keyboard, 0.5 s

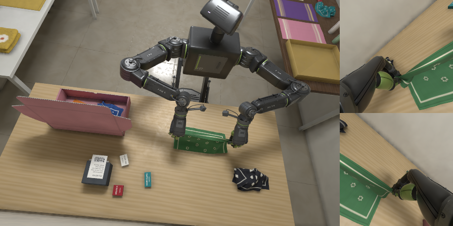R 141 950 321, -1 100 -1, -10 -1 -100, 0, tips 14 45 125, 22 50 126, 4 52 126, -13 47 122, -28 49 109. L 428 958 288, 1 100 0, 8 0 100, 0, tips 14 -41 124, 22 -50 126, 4 -49 126, -13 -47 121, -28 -49 110. Base. Camera 1082, 9 90 42, 100 -10 0

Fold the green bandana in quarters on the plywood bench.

R> d2 f16 w21 k5 e1 L> f14 w15 k4 e1
